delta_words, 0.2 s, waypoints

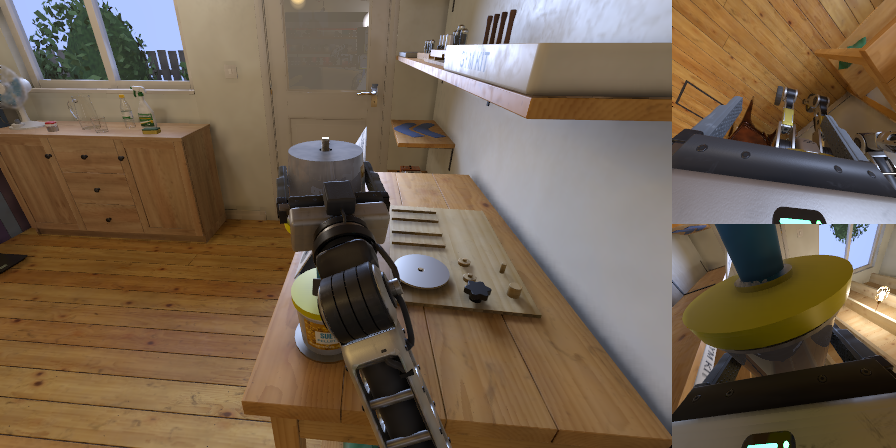R -14 156 426, -16 -26 95, -99 0 -17, 108. L -306 198 89, 0 100 0, 92 0 40, 110. Base. Camera 476, 0 48 88, 100 0 0

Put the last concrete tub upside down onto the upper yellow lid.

R left 2 down 13 near 2 tipnear 1 close 10 L near 1 tipaway 0 B500500500
